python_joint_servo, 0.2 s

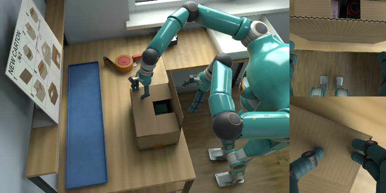R joints 123 52 -99 80 -80 64 -63, 637 -119 153, 25 7 -97, 44 -90 5, 43, tips 0 -30 145, 12 30 147, -12 29 146. L joints 125 39 -76 122 -101 95 23, 417 -20 222, 47 1 -88, 4 -100 1, 126, tips 0 75 146, 12 -74 147, -12 -74 147. Torso joints 410. Base. Camera 671 618 1144, -5 -58 -81, -99 11 -2
right.servo_j([2.143, 0.900, -1.727, 1.393, -1.396, 1.124, -1.106])
right.gripper.move(0.043)
right.move_thumb(0.000, -0.030, 0.145)
right.move_index(0.012, 0.030, 0.147)
right.move_middle(-0.012, 0.029, 0.146)
left.servo_j([2.188, 0.675, -1.324, 2.136, -1.761, 1.654, 0.404])
left.gripper.move(0.126)
left.move_thumb(0.000, 0.075, 0.146)
left.move_index(0.012, -0.074, 0.147)
left.move_middle(-0.012, -0.074, 0.147)
torso.move(0.410)
base.move(0.000, 0.000, 0.000)

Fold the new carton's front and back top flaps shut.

right.servo_j([2.131, 0.885, -1.734, 1.374, -1.401, 1.121, -1.113])
right.gripper.move(0.046)
right.move_thumb(0.000, -0.032, 0.147)
right.move_middle(-0.012, 0.032, 0.148)
left.servo_j([2.189, 0.676, -1.323, 2.131, -1.761, 1.653, 0.398])
left.move_thumb(0.000, 0.075, 0.145)
left.move_middle(-0.012, -0.073, 0.148)
